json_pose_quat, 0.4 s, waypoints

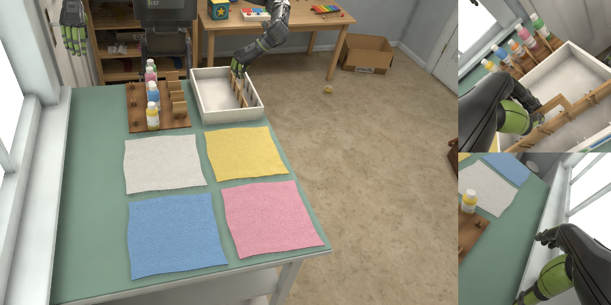R 500 -297 1062, 0 0 -100, 100 0 0, 96, tips 15 -12 123, 21 106 124, 4 106 125, -13 107 122, -28 104 102. L 500 264 922, -4 -8 -100, 2 100 -8, 0, tips 15 -39 125, 21 -54 127, 5 -54 125, -13 -53 121, -27 -48 109. Base. Camera 1691 -53 1682, -69 18 -70, 18 98 7
{"right": {"position": [0.500, -0.297, 1.062], "rotation": [0.001, -0.707, -0.707, 0.000], "gripper": 0.096, "thumb": [0.015, -0.012, 0.123], "index": [0.021, 0.106, 0.124], "middle": [0.004, 0.106, 0.125], "ring": [-0.013, 0.107, 0.122], "little": [-0.028, 0.104, 0.102]}, "left": {"position": [0.500, 0.264, 0.922], "rotation": [0.022, -0.012, -0.999, 0.040], "gripper": 0.000, "thumb": [0.015, -0.039, 0.125], "index": [0.021, -0.054, 0.127], "middle": [0.005, -0.054, 0.125], "ring": [-0.013, -0.053, 0.121], "little": [-0.027, -0.048, 0.109]}, "base": [0.000, 0.000, 0.000]}

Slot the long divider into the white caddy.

{"right": {"position": [0.500, -0.298, 1.062], "rotation": [0.002, -0.707, -0.707, 0.001]}, "left": {"position": [0.499, 0.265, 0.915], "rotation": [0.023, -0.012, -0.999, 0.039], "thumb": [0.017, -0.072, 0.109], "index": [0.019, -0.030, 0.116], "middle": [0.004, -0.048, 0.123], "ring": [-0.012, -0.050, 0.120], "little": [-0.027, -0.047, 0.109]}}
